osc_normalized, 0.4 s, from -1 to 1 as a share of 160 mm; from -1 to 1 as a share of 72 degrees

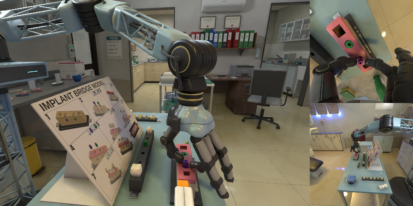R 909 -92 933, 0 0 -100, 88 -47 1, 19, tips 0 -24 157, 30 101 173, 0 19 160, -30 108 171. Camera 917 -481 1224, -23 93 -29, 97 23 -1

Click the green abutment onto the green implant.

[-0.010, 0.006, 0.092, -0.002, -0.003, 0.003, 0.72, 0.000, 0.019, 0.006, 0.000, 0.077, -0.054, 0.000, -0.007, 0.000, 0.000, 0.035, -0.033]
